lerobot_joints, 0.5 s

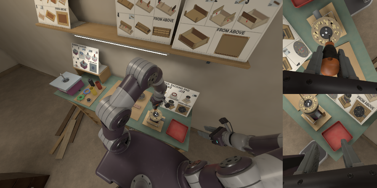R joints 41 7 24 130 62 40 29, 324 -247 376, 33 47 -82, 81 -58 -1, 50. L joints -17 16 32 101 0 30 67, 401 82 325, 1 0 -100, -75 66 0, 33. Torso joints 969. Base. Camera 9 30 977, 55 25 -80, 42 -91 0
{"right_j1.pos": 40.5, "right_j2.pos": 7.4, "right_j3.pos": 24.4, "right_j4.pos": 130.2, "right_j5.pos": 61.7, "right_j6.pos": 40.5, "right_j7.pos": 29.0, "right_grip.pos": 53, "left_j1.pos": -17.5, "left_j2.pos": 16.2, "left_j3.pos": 32.3, "left_j4.pos": 100.9, "left_j5.pos": -0.5, "left_j6.pos": 30.2, "left_j7.pos": 66.8, "left_grip.pos": 35, "t1.pos": 968.8, "forward.pos": 0.0, "left.pos": 0.0, "turn_left.pos": 0.0}

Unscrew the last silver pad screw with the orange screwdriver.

{"right_j1.pos": 40.5, "right_j2.pos": 7.4, "right_j3.pos": 24.4, "right_j4.pos": 130.2, "right_j5.pos": 61.7, "right_j6.pos": 40.5, "right_j7.pos": 29.1, "right_grip.pos": 53, "left_j1.pos": -17.5, "left_j2.pos": 16.0, "left_j3.pos": 32.5, "left_j4.pos": 101.1, "left_j5.pos": 0.2, "left_j6.pos": 29.7, "left_j7.pos": 112.2, "left_grip.pos": 0, "t1.pos": 968.7, "forward.pos": 0.0, "left.pos": -0.2, "turn_left.pos": 0.0}
